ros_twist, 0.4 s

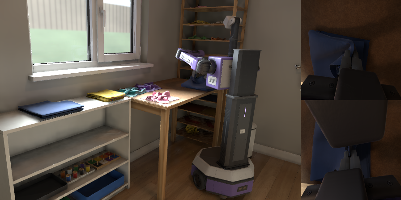R 412 -26 877, 38 45 -81, 65 -75 -12, 5. L 523 37 879, 3 21 -98, 37 -91 -19, 7. Base. Camera -1525 1329 1243, 89 -37 -25, -37 -93 3

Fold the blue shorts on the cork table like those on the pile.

right_twist: {linear: {x: 0.033, y: -0.056, z: -0.063}, angular: {x: 0.19, y: 0.13, z: -0.03}}
right_gripper: {position: 0.000}
left_twist: {linear: {x: 0.035, y: -0.056, z: -0.063}, angular: {x: 0.17, y: 0.14, z: 0.11}}
left_gripper: {position: 0.006}
cmd_vel: {linear: {x: 0.000, y: 0.000}, angular: {z: 0.000}}
